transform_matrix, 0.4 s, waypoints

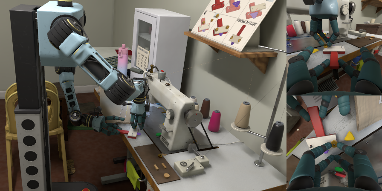R 399 -42 34, 5 -2 -100, 43 90 0, 11, tips 18 -14 131, 19 14 131, -19 5 130, -19 -7 130. L 302 -43 25, 95 -29 -8, -30 -96 0, 112, tips 19 70 129, 19 -59 132, -19 -18 131, -19 18 131. Base. Camera 178 -1288 738, 17 90 -39, 99 -15 8
right matrix: -0.900 0.434 0.046 0.399 0.434 0.901 -0.017 -0.042 -0.049 0.005 -0.999 0.034; gripper: 0.011; thumb: 0.018 -0.014 0.131; index: 0.019 0.014 0.131; middle: -0.019 0.005 0.130; ring: -0.019 -0.007 0.130
left matrix: 0.079 -0.296 0.952 0.302 -0.026 -0.955 -0.295 -0.043 0.997 -0.001 -0.083 0.025; gripper: 0.112; thumb: 0.019 0.070 0.129; index: 0.019 -0.059 0.132; middle: -0.019 -0.018 0.131; ring: -0.019 0.018 0.131
base: 0.000 0.000 0.000

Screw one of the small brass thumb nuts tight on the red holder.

right matrix: -0.057 0.998 -0.001 0.384 0.997 0.056 -0.051 -0.052 -0.051 -0.004 -0.999 0.032; gripper: 0.000; thumb: 0.018 -0.008 0.129; index: 0.019 0.006 0.128; middle: -0.019 -0.002 0.127; ring: -0.019 0.001 0.127
left gripper: 0.111; index: 0.019 -0.058 0.132; middle: -0.019 -0.004 0.126; ring: -0.019 0.004 0.126
